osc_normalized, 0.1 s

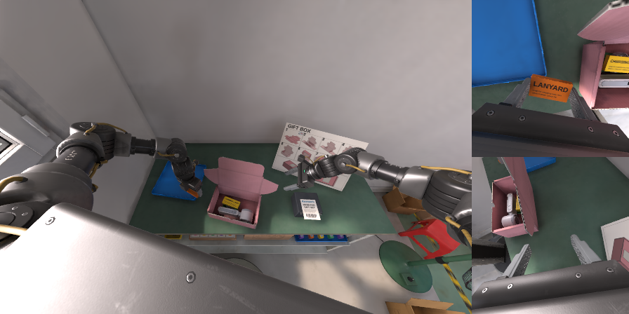R 565 -103 964, -3 62 -79, 100 4 0, 78. L 414 334 897, 0 0 -100, -24 -97 0, 73. Base. Camera 122 23 1624, 60 18 -78, 29 -96 0

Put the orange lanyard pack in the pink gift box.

[0.000, 0.002, -0.001, 0.000, 0.000, 0.000, -0.42, 0.016, -0.136, -0.001, 0.000, 0.004, -0.045, -0.18, 0.000, 0.000, 0.000]
